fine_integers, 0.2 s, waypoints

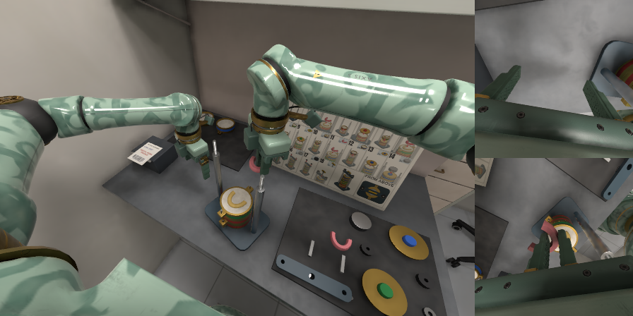R 419 86 216, 0 -1 -100, -78 -62 0, 15. L 443 310 98, 0 1 -100, -43 -90 -1, 102. Base. Camera 133 32 537, 64 27 -72, 39 -92 0
41891,8575,21624,28221,-13646,88,1530,44313,30959,9832,-30524,6937,-6,10156,0,0,0

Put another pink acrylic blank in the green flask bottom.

39464,10714,21470,27076,-15766,70,1013,44304,30962,9832,-30528,6937,-10,10156,-8,-7,-1
